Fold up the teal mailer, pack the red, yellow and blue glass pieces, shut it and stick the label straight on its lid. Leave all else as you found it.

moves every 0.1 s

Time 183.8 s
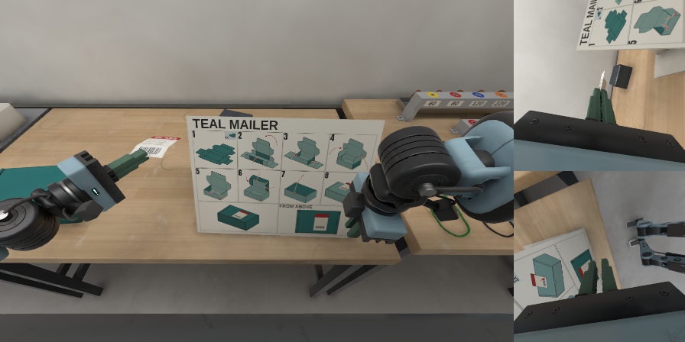C550 R549603294500600502491502400010e623545275 L436581330558507581499600492000e355565227 E500550

hold
hold
hold
B500503501
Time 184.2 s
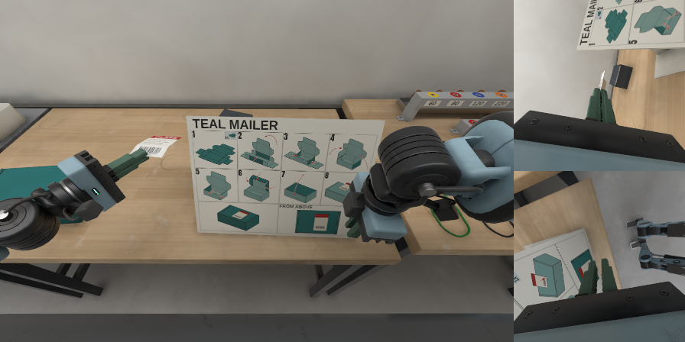C550 R549603294500600502491503400010e623545275 L436581330558507581499600492000e355565227 E500550

B500506502
B500510502
B501513503
B501516504
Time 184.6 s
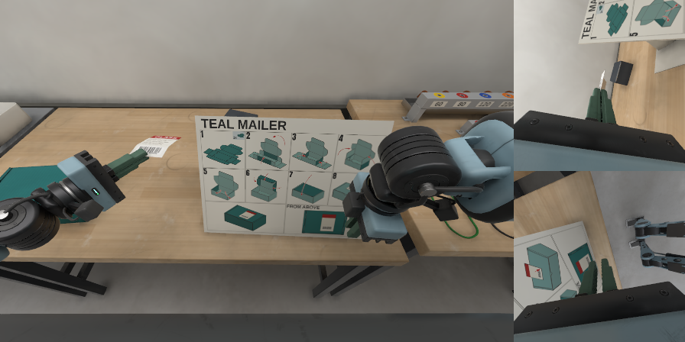C550 R549603294500600503491503400010e624545275 L436581330558507581499600492000e356565227 E500550

B501518505
B500521505
B501524506
B501527506
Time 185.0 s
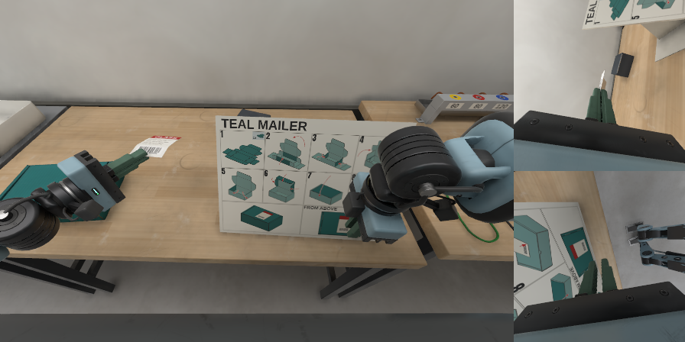C550 R549603294500600503491503400010e625545275 L436581330558507581499600492000e356565227 E500550

B501530507
B501532508
B501533509
B501534509
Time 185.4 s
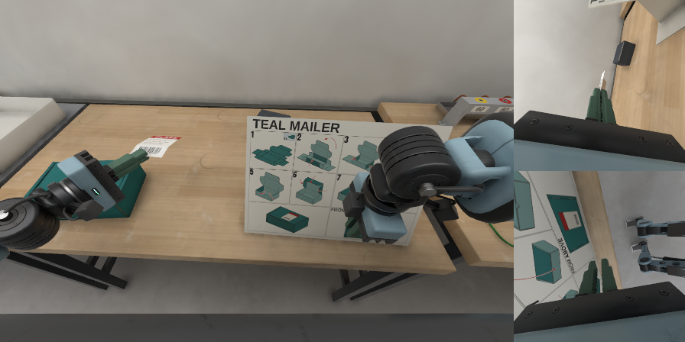C550 R549603294500600502491502400010e625545274 L436581330558507581499600492000e357565227 E500550

B501536509
B501538509
B501538509
B501539510
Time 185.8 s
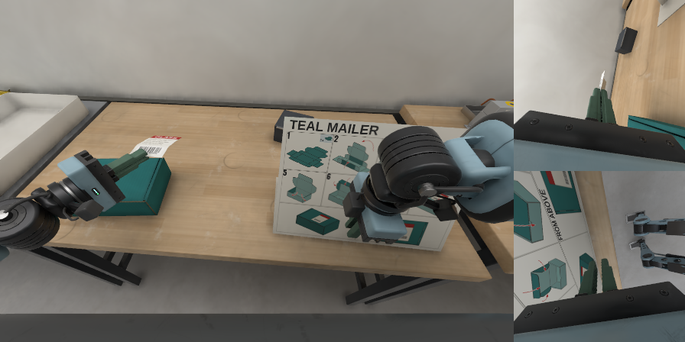C550 R549603294500600502491502400010e626545274 L436581330558507581499600492000e357565227 E500550

B501540510
B501540510
B501539510
B501539510
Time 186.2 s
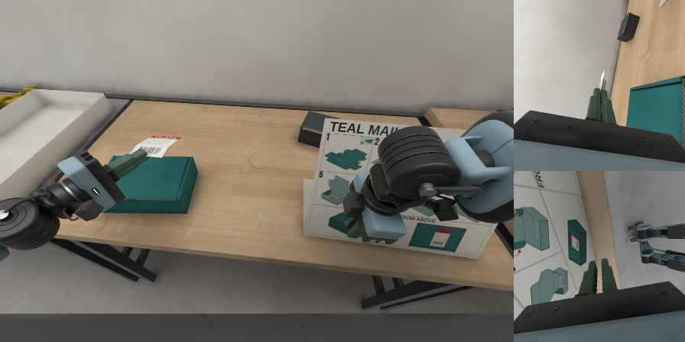C550 R549603294500600502491502400010e626545274 L436581330558507581499600492000e357565227 E500550

B501538509
B502537509
B502536509
B501534509
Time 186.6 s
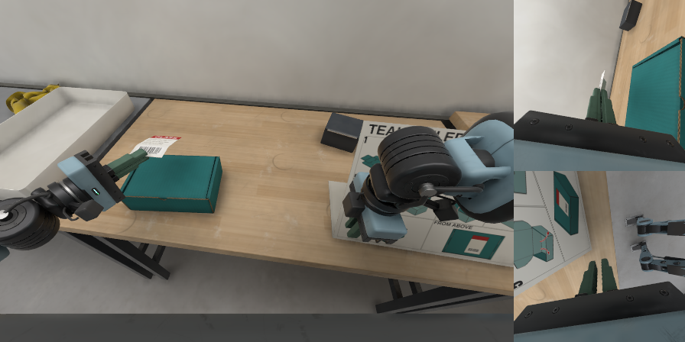C550 R549603294500600502491502400010e625545274 L436581330558507581499600492000e357565227 E500550

B501533508
B501531507
B501528507
B500526507
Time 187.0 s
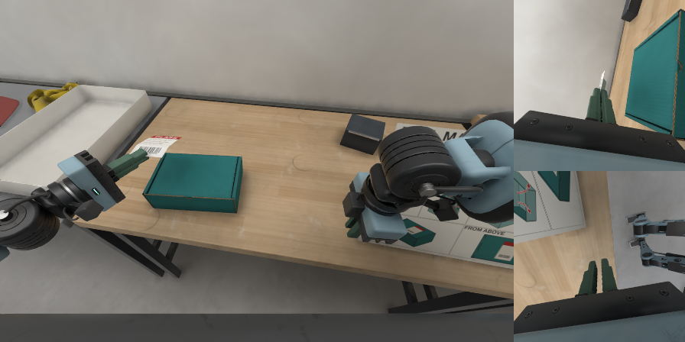C550 R549603294500600502491502400010e625545274 L436582330558507581499600492000e357565227 E500550

B500523506
B501520505
B501518504
B501515503
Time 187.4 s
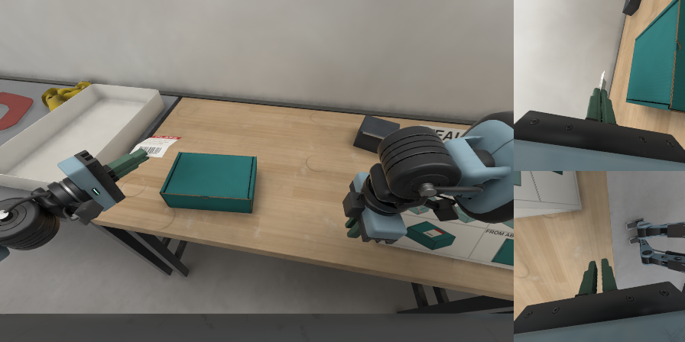C550 R549603294500600502491502400010e624545275 L436581330558507581499600492000e356565227 E500550

B500511503
B500508502
B500505501
hold
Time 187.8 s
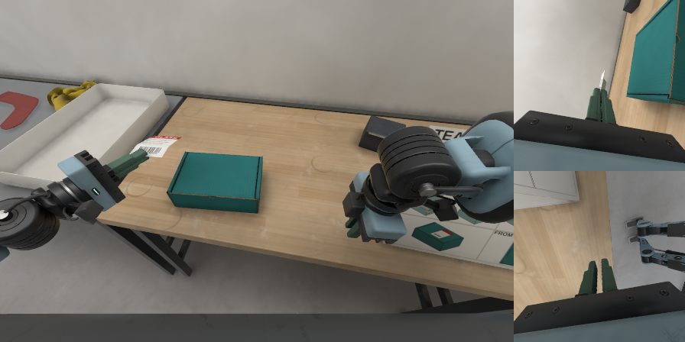C550 R549603294500600502491503400010e623545275 L436581330558507581499600492000e355565227 E500550

hold
hold
hold
hold
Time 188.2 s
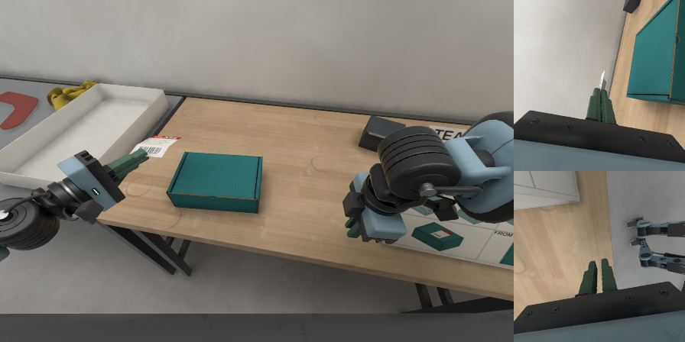C550 R549603294500600502491503400010e623545275 L436581330558507581499600492000e355565227 E500550

R498500503 L502501500
R492498515 L515506501
R485495529 L528512502e510523518
R481494537 L536516504e514532521
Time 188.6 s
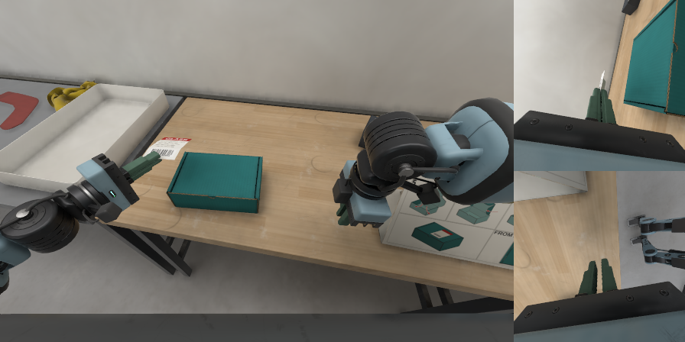C550 R544602302500600502491502400010e619545279 L444585331558507581499600492000e357570231 E500550

R477493544 L542520504
R473492551 L549522504
R471492554 L552524504
R471492555 L549522503
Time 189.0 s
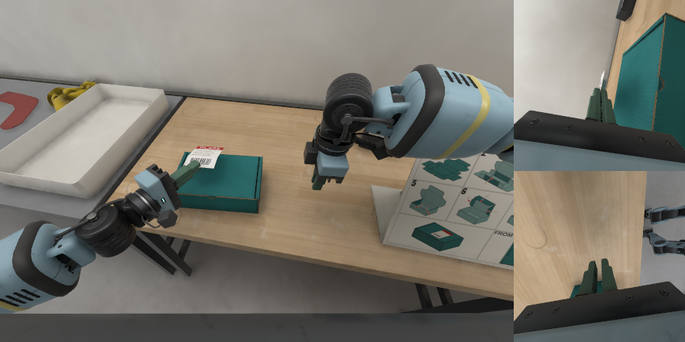C550 R533599324500600502491502400010e605544290 L465595332558507581499600492000e368587243 E500550

R471491555e457493522 L530513501
R474492551 L510504500
R483494531
R494498511
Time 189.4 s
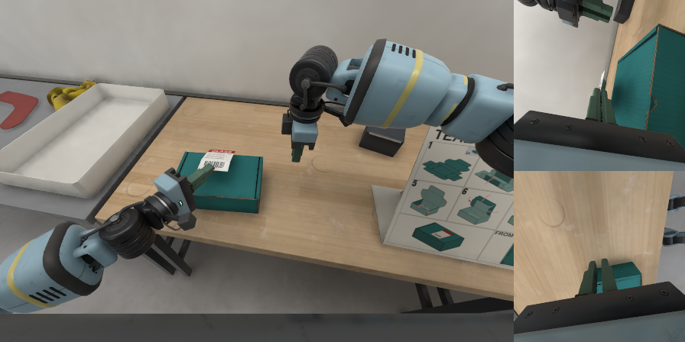C550 R524596341501600502491502400010e589542298 L470597332558508581499600491000e374592247 E500550

hold
hold
hold
hold
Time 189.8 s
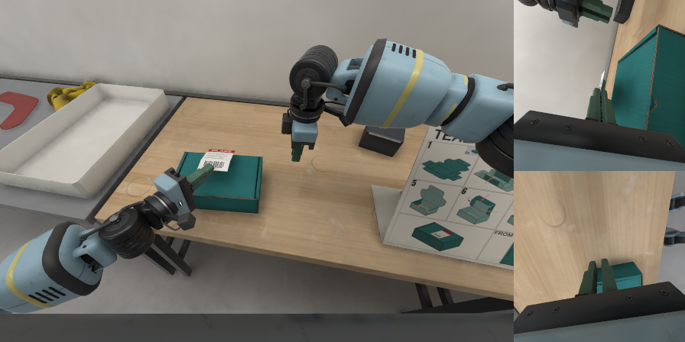C550 R524596341500600502491503400010e588542298 L470597333558508581499600491000e373592247 E500550

R500500499 L500500499 B501500500
R500500496 L500500496 B504500500
R500500493 L500500492 B507500500
R500501491 L500501490 B510500500
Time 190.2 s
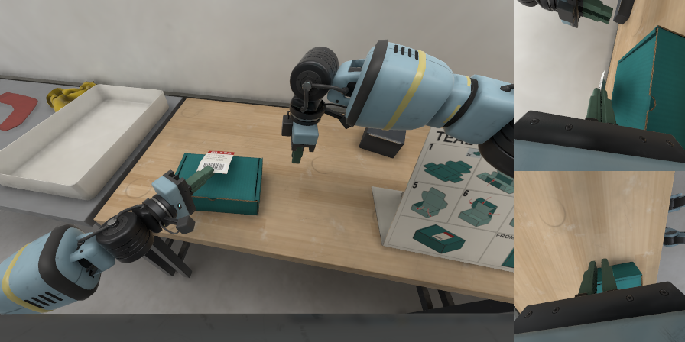C550 R524596339500600503491503400010e589542297 L470597330558508581499600492000e373592245 E500550

R500500490 L500501490 B512500500
R500500490 L500500491 B511500500
R500500492 L500500493 B508500500
L500500495 B504500500
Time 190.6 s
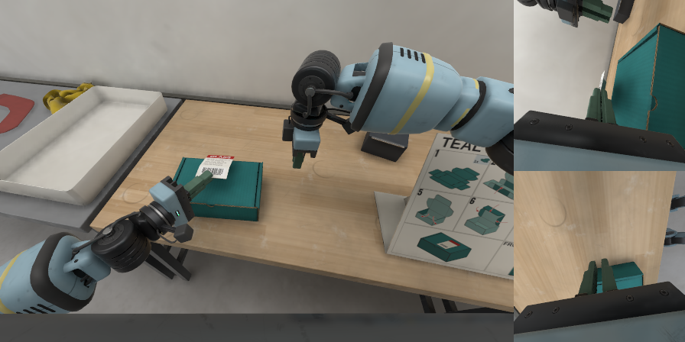C550 R524596335500600503491503400010e591542296 L470597326558508581499600491000e372592242 E500550

hold
hold
hold
hold
R497500501 L500501500
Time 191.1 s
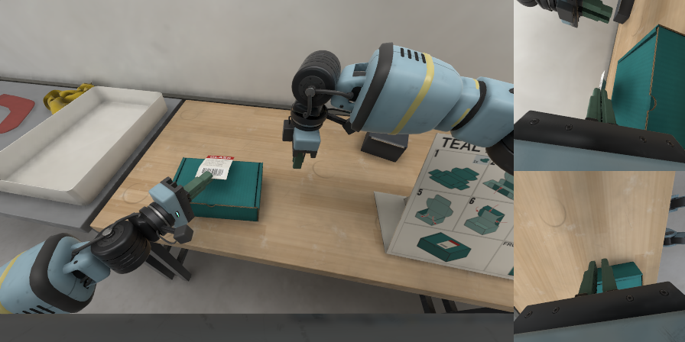C550 R524596335500600503491503400010e591542297 L470597326558508581499600492000e372593243 E500550

R479501504 L499505499
R460502508 L497510497
R449503509 L496513497
R449504509 L497514498500501500500
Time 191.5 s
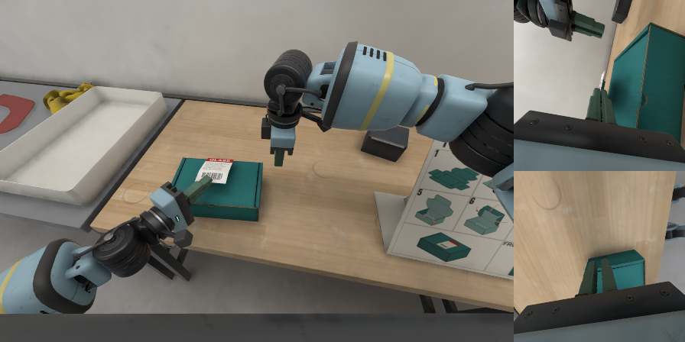C550 R510597338500600502491502400010e578542301 L469601325558508581499600491000e372594240 E500550

R451506509 L499513497
R451507509 L500513497
R450509508 L499513498
R451512507 L499512499
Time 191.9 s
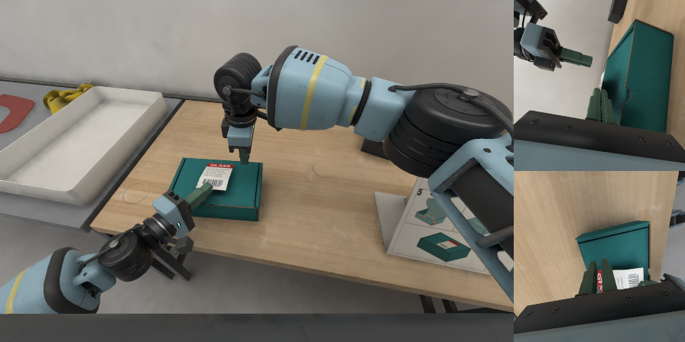C550 R489600342501600502491502400010e555544302 L469606324559508581499600492000e373597236 E500550

R454518507 L500508499
R459522506
R475521503
R491518501
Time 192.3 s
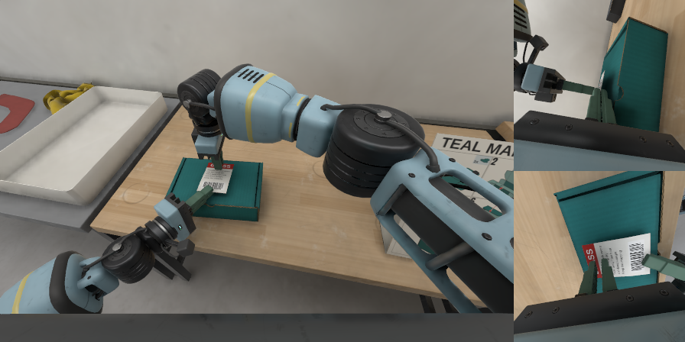C550 R472608344501600502491502400010e534549298 L469608324559508581499600492000e375599235 E500550

R500515502
R501512501 L501499500500500500524
L500497500
L499495498
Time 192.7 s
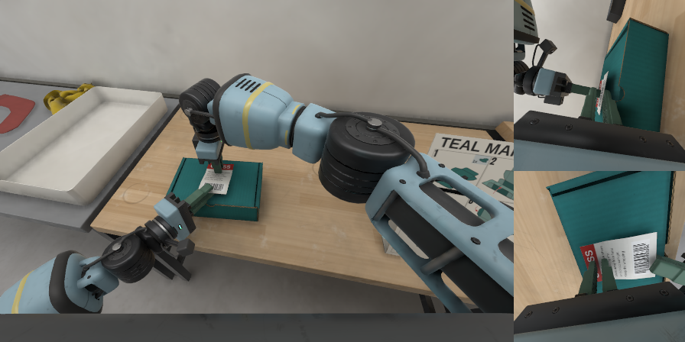C550 R472611344500600503491503400010e533551298 L469607324558507581499600492019e374598236 E500550

L491498488
L482499477
L474499466
R500504500 L471498461500500500516e478475456
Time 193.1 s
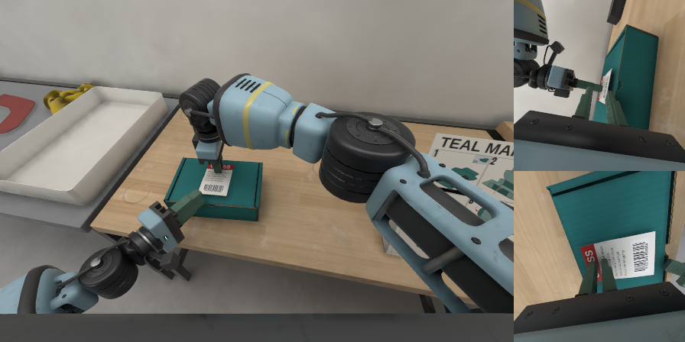C550 R472611344500600503491503400009e533551298 L462606315559508581499600491024e368594225 E500550

R500496499 L472497463e481472458
R500487496 L476497469e485472465
R499487483 L487498481e492482480
R498496471 L496499493
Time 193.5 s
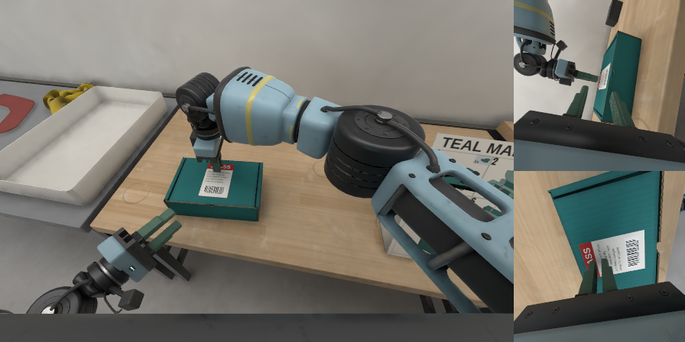C550 R472608341500600503491503400010e536549298 L453605302559508581499600491040e362582211 E500550

R499510477
R500519491
R500515498
R499504499
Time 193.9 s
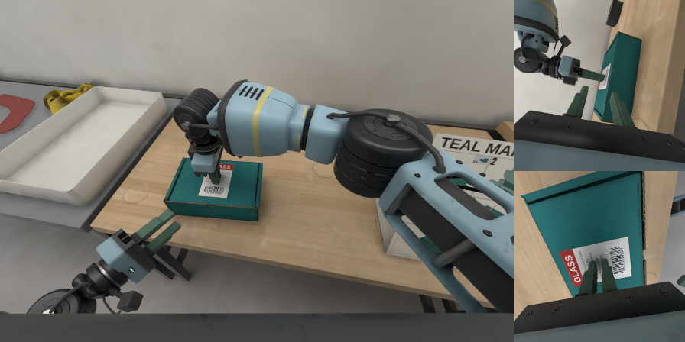C550 R471612335500600503491503400010e539551299 L453605302559507581499600492040e362583211 E500550

R499495498
R499486495
R499486483
R498496471
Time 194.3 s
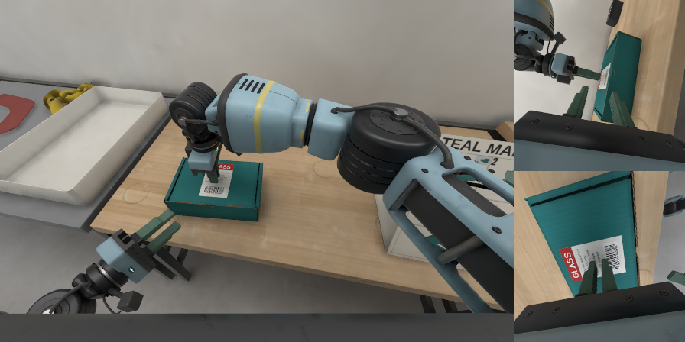C550 R471608331500600503491503400010e541549300 L453605302559507581499600492040e362583211 E500550

R498510477
R499519490
R500515498
R500506500
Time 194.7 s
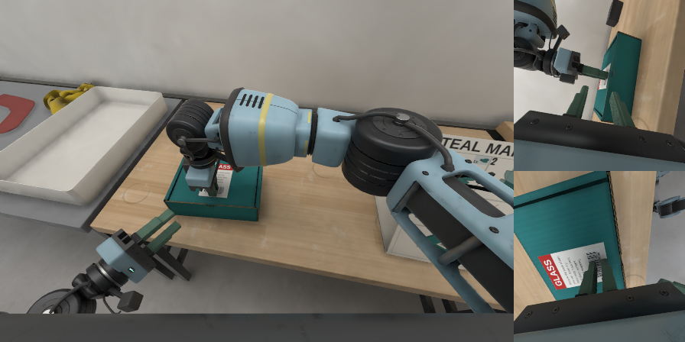C550 R470612325500600503491503400010e543551300 L453605302559507581499600492040e362583211 E500550

hold
hold
R501481500499500500518
R505458500499500500540
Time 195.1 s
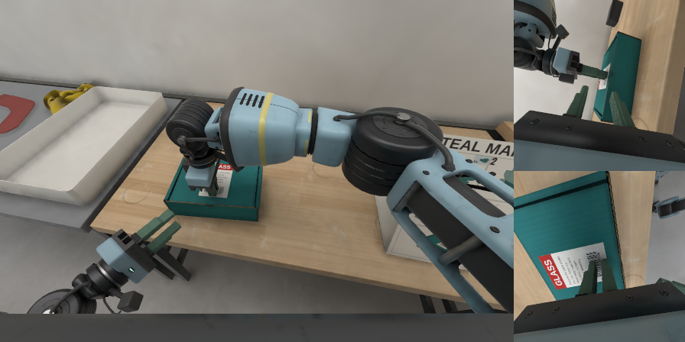C550 R471609325500600502491502400012e543549300 L453605302559507581499600492040e362583211 E500550

R520451498500500500539
R537460496500500500540
R549471496
R555481495500500500525
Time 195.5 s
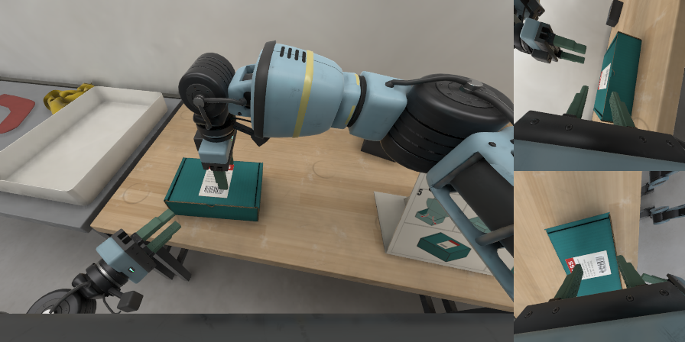C550 R484592324500600503491503400067e558540302 L453605302559507581499600492040e362583211 E500550

R558489494
R555493494e552494494
R534498496
R512500499
